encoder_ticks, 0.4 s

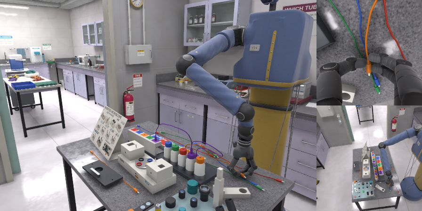R joints 74 7 -116 90 -62 -16 29, 616 107 16, 0 1 -100, -81 59 0, 5, tips 0 -17 157, 15 7 160, -15 15 160. Torso joints 918. Base. Camera 1671 472 690, -71 -65 -27, -67 74 -1
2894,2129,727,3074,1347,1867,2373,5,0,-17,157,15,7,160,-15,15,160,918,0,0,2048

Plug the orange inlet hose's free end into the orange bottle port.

2902,2132,733,3085,1337,1871,2380,0,0,-13,156,15,2,158,-15,9,158,918,0,0,2048
